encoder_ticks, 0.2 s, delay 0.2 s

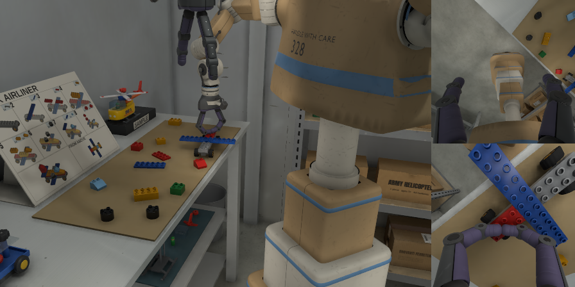R joints 78 98 -121 124 -52 -21 99, 140 -480 843, 0 1 -100, 99 17 0, 0, tips 0 -9 127, 0 4 128. L joints 143 -14 -133 70 -51 65 -92, 406 46 1195, 0 0 -100, 0 -100 0, 126, tips 0 75 146, 0 -74 147. Torso joints 567. Base. Camera 684 723 1326, -40 -84 -36, -91 42 0
2940,3160,675,3464,1460,1811,3173,0,0,-9,127,0,4,128,3671,1893,534,2849,1473,2791,997,126,0,75,146,0,-74,147,567,0,0,2048

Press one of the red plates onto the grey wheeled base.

2936,3155,671,3454,1471,1812,3171,0,0,-8,131,0,5,130,3670,1889,530,2844,1474,2795,995,126,0,75,146,0,-74,147,566,0,0,2048
